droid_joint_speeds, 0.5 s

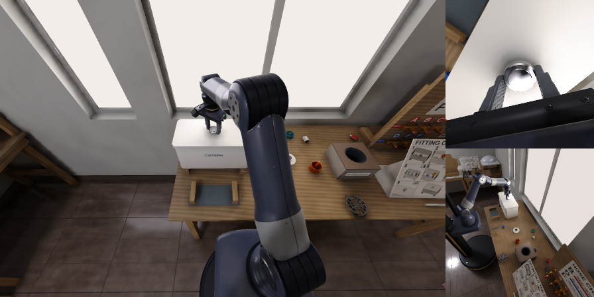R joints -21 48 60 0 72 54, 587 199 246, 0 0 -100, 55 83 0, 48. Torso joints 532. Base. Camera 18 155 802, 63 0 -78, 0 -100 0

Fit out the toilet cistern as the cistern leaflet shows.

[0.00, 0.00, 0.00, 0.00, 0.00, 2.22, 0.61, 0.000, 0.000, 0.000, 0.000]
